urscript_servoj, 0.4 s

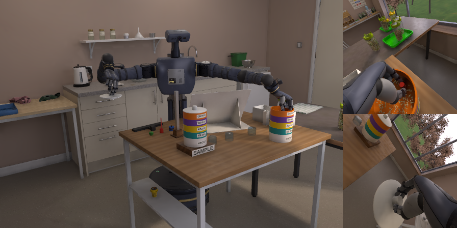R joints 80 64 -52 93 81 -79 -20, 591 -384 319, 19 -24 -95, 78 63 0, 18, tips 14 28 124, 24 60 125, 6 61 125, -10 43 56, -22 42 51. L joints 79 51 -67 44 39 -82 103, 642 649 177, 32 3 -95, 25 -97 5, 6, tips 15 -32 124, 16 -60 125, 7 -45 63, -10 -43 56, -22 -42 51. Torso joints 678. Base. Camera 2340 30 654, -96 -3 -26, -2 100 -4
servoj([1.3884, 1.1231, -0.9073, 1.6151, 1.4064, -1.3702, -0.3525]) # right
rq_move(208) # right
set_thumb([0.014, 0.028, 0.124]) # right
set_index([0.024, 0.060, 0.125]) # right
set_middle([0.006, 0.061, 0.125]) # right
set_ring([-0.010, 0.043, 0.056]) # right
set_little([-0.022, 0.042, 0.051]) # right
servoj([1.3769, 0.8951, -1.1757, 0.7727, 0.6853, -1.4316, 1.8004]) # left
rq_move(240) # left
set_thumb([0.015, -0.032, 0.124]) # left
set_index([0.016, -0.060, 0.125]) # left
set_middle([0.007, -0.045, 0.063]) # left
set_ring([-0.010, -0.043, 0.056]) # left
set_little([-0.022, -0.042, 0.051]) # left
set_torso([0.678])
set_base([0.000, 0.000, 0.0000])

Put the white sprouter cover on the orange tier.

servoj([1.4753, 1.0320, -0.9298, 1.3479, 1.2131, -1.4138, -0.2717]) # right
rq_move(247) # right
set_thumb([0.017, 0.044, 0.119]) # right
set_index([0.022, 0.051, 0.122]) # right
set_middle([0.006, 0.054, 0.122]) # right
set_ring([-0.010, 0.044, 0.055]) # right
set_little([-0.021, 0.041, 0.052]) # right
servoj([1.3977, 0.8938, -1.1713, 0.7717, 0.6807, -1.4509, 1.7854]) # left
rq_move(223) # left
set_thumb([0.015, -0.028, 0.124]) # left
set_index([0.015, -0.066, 0.125]) # left
set_middle([0.007, -0.044, 0.070]) # left
set_ring([-0.010, -0.042, 0.060]) # left
set_little([-0.021, -0.040, 0.056]) # left
set_base([0.000, 0.000, -0.0003])
